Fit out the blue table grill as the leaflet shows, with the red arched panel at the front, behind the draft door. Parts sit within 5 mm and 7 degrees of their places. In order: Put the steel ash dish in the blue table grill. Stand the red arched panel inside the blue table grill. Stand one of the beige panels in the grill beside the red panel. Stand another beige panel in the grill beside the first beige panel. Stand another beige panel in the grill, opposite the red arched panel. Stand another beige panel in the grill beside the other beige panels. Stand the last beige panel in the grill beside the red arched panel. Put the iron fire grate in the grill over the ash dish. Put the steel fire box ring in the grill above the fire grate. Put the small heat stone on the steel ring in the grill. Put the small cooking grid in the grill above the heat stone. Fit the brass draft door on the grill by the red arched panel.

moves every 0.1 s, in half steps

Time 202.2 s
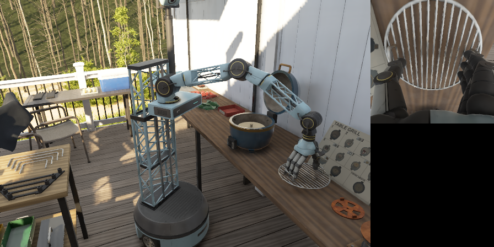C523 R648700555500600500406500466138t500422678i530584679m500584679r470584679e572579625

Rm500514494r500516494
R499492502i500514495m500514494
R493470509t500475490i500514494r500516494
R483442522i500514494m500515494r500516493
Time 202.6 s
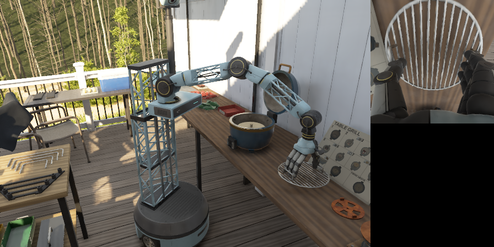C523 R647697556500600500406500467138t500423679i530585679m500585679r470584679e572577626

R472416544t500474490r500517493e490406551
R463408565500498500500i500515494e485390567
R462410583500490500500t500473489m500515493r500517493
R459412593500480503500t500472489r500518493
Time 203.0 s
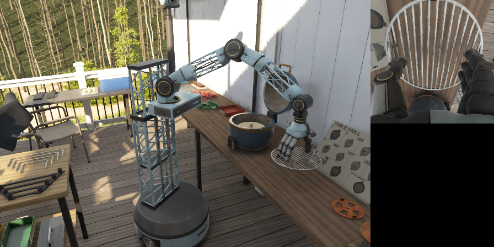C523 R640679571501600500408501462138t500424679i530585679m500585679r470585679e568554638

R460418601500472503500i500515493
R462426608500466503500t500471488m500516493r500518492
R464434612502462501500
R464438612502460501500i500516493r500519491
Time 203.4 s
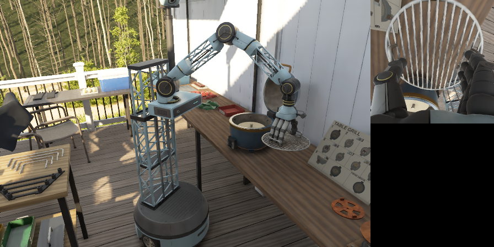C523 R633666591501600500418501442138t500424679i530585678m500585678r470585679e558532652

R465442618503460502500t500470487
R465448621500458503500t500469487m500516493
R467456622500456503500m500516493
R466462623502456501500m500517493r500519491
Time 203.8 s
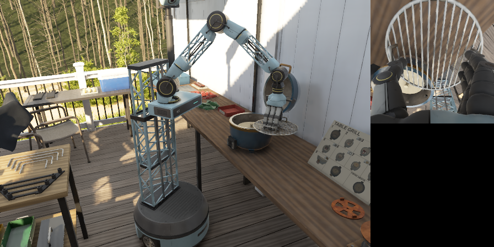C523 R624655619501600500444500417138t500424678i530586678m500586678r470585679e546517665

R466468623502454501500t500468487i500516493r500520491
R463474627503450502500i500517493
R460482627500448503500
R457492624500446503500t500467486
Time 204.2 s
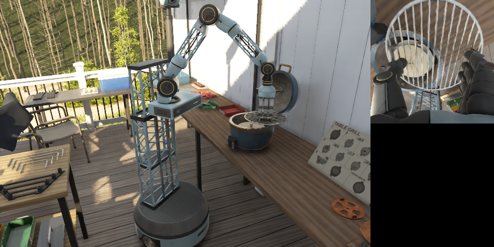C523 R616651646500600500478500402138t500424678i530586678m500586679r470585678e534507674

R456504623502442501500r500521491
R453516616503438502500t500466486m500517492
R454528596503438502500i500517493
R458538572502444501500
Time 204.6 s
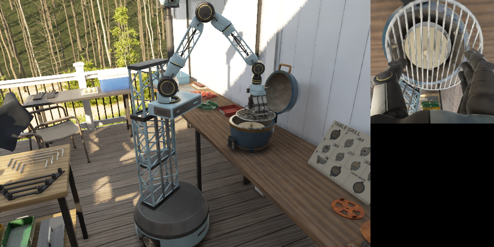C523 R607654667499600500519500402138t500424678i530586678m500586678r470585679e528503679

R473538540502464501500t500466485
R489532514502486501500t500465485r500522490
R500518500m500518492
hold
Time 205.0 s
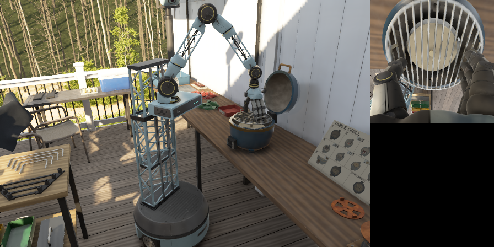C523 R604662673499600501536501407138t500424678i530586679m500586678r470585679e530504679

Ri500518493
Rt500464484i500518492
Rr500523490
R498498499t500463484
R496512499r500523489
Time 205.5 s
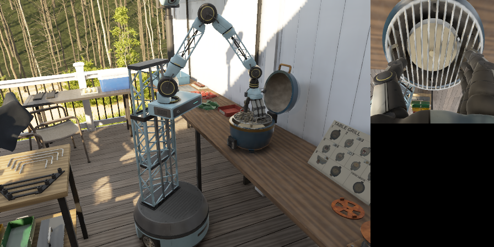C523 R604662673499600501535501406138t500424678i530586679m500586678r470585679e530505679

R494526501503500500500m500519491
R496530502t500463483i500519491r500524488
R497524500t500462483
R497516500
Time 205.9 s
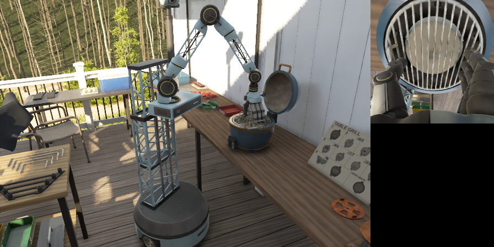C523 R603668673499600502535502406138t500424678i530586679m500586678r470585679e534507678

R497512500
R498506499r500525488
R500500500t500461482m500520491
hold
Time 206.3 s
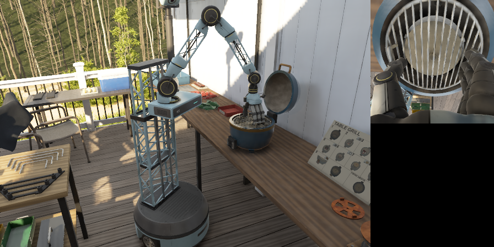C523 R603670673499600502535502406138t500424678i530586678m500586678r470585679e536508678

Rt500475490i500511495m500510495r500515493
Rt500492496i500499499m500499499r500501498
Rt500495497i500493499m500493499r500494499
Rt500497498i500496500m500495500r500496500
Rt500499499i500495500m500495500r500495500
Rt500499501i500498501m500497501r500498501
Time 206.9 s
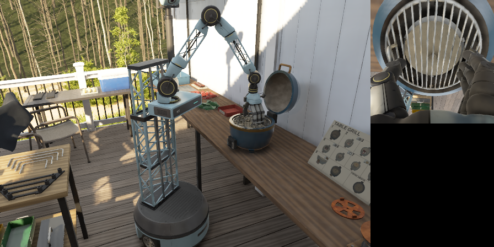C523 R603670673499600502535502406133t500422676i530580678m500579678r470580678e536508678

Rt500510503i500492502m500492502r500492502
Rt500522503i500486502m500486502r500487502
Rt500525502i500486502m500486502r500486502
Ri500490501r500490501
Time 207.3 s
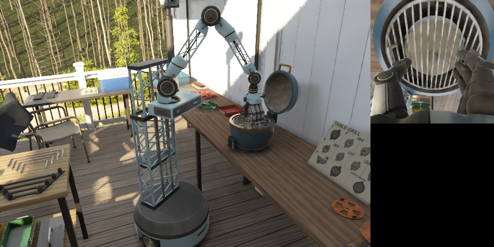C523 R603670673499600502535502406111t500435679i530570680m500569680r470570680e536508678

Rt500484497i500506498m500505498r500506498
R500498500t500482497i500507498r500506498
Ri500506498r500506498
R501498498
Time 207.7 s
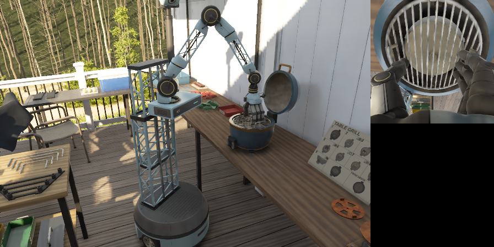C523 R603670673499600502535502406117t500429678i530570679m500570678r470570679e536508678

Rt500498499
Rt500499499
hold
R497498500
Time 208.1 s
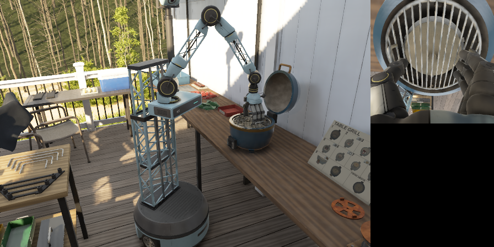C523 R603670673499600502535502406121t500427676i530571678m500571678r470571678e536508678

R498484499
R500466500
R500446500
R500438500
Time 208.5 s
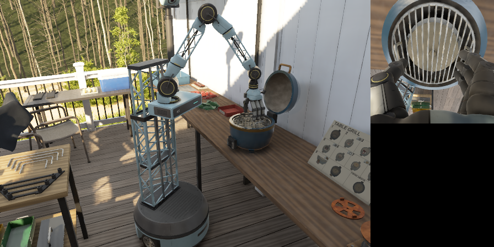C523 R603663673499600502535502406122t500426676i530571678m500571678r470571678e531505678

R498448499
R498468499
R500486500
R500496500
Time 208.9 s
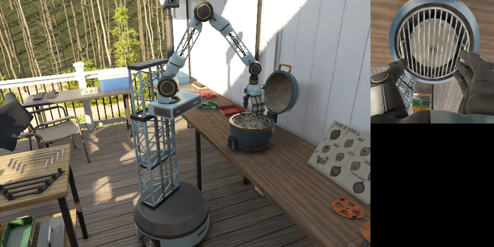C523 R603655673499600502535502406122t500426676i530571678m500571678r470571678e525501679

hold
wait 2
Rt500497501i500508499m500503501r500507499
Rt500491501i500525495m500508501r500525495
Rt500485501i500540488m500514501r500540488
